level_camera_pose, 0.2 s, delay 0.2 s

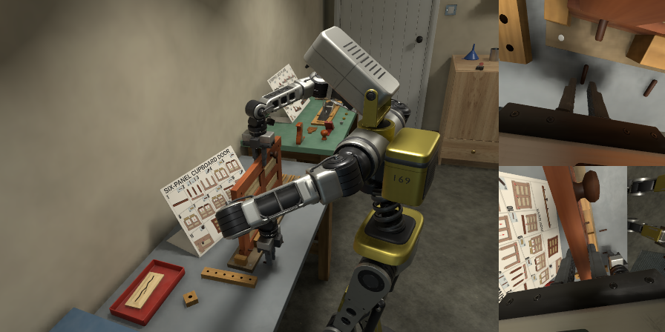R -16 639 1203, 0 100 0, 92 0 -40, 22. L -5 919 979, 0 100 0, 40 0 91, 20. Base. Camera 947, -4 48 88, 100 9 0
R496660551500600500592500460022 L499730495500600500540500591020 B500500500

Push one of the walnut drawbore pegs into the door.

R496661551500600500592500460000 L499733495500600500541500591020
